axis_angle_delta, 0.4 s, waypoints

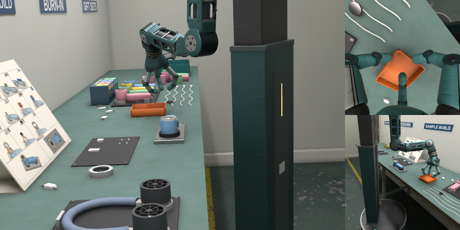R 364 -157 77, -13 -11 -99, -66 75 1, 45, tips 0 -33 139, 26 15 136, -26 15 137. Base. Camera -669 1327 379, 54 -81 -21, -84 -55 -5

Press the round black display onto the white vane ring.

position: 5.6 -11.8 -3.3; rotation: 0.36 -0.57 -0.74 12.1; gripper: 4.3; thumb: 0.0 0.4 -0.2; index: -0.1 -0.1 0.0; middle: 0.2 -0.1 0.0
base: 0.0 0.0 0.0
